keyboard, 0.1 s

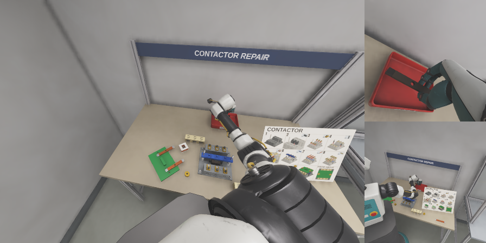R 305 594 635, 15 99 -1, 46 -6 88, 10, tips 15 33 124, 25 58 126, 6 59 125, -10 43 56, -22 41 50. Base. Head -32 46. Camera 708, 0 72 69, 100 0 0

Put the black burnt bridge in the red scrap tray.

> d7 f4 w2 q1 x10
